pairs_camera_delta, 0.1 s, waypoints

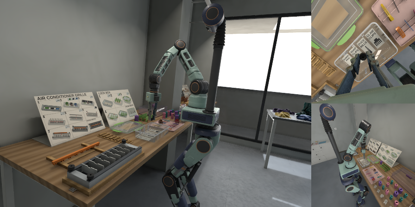R -28 101 1268, -9 98 18, 83 -3 56, 23. Base. Camera 1211, 8 -98 -17

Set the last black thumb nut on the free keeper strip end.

position x=-9 y=+11 z=-64 rotation rx=+0.7 ry=-14.9 rz=-2.6 grip=-23 | base forward=+0 left=+0 turn_left=+0.0
